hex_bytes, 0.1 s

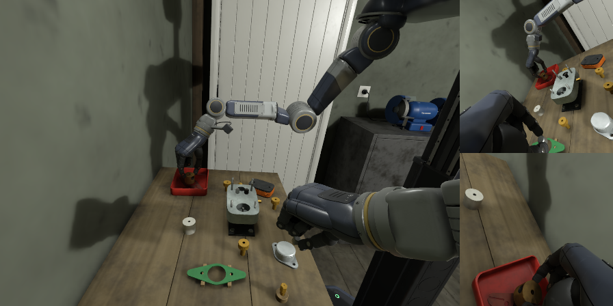R -114 373 678, 0 100 0, -76 0 -65, 16, tips 15 25 124, 15 68 125, 6 44 69, -10 41 62, -21 40 56. L 127 257 279, -16 95 26, 51 31 -80, 1, tips 14 -35 124, 16 -58 125, 7 -44 70, -10 -41 62, -22 -40 57. Base. Camera 430, 2 39 92, 100 -6 0

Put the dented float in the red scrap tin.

80680383F800800800FBF7FF7EF8097FC812805800800800800800800800800800800800800800800800FF4800800800800800800800800800800800800800800800800800800
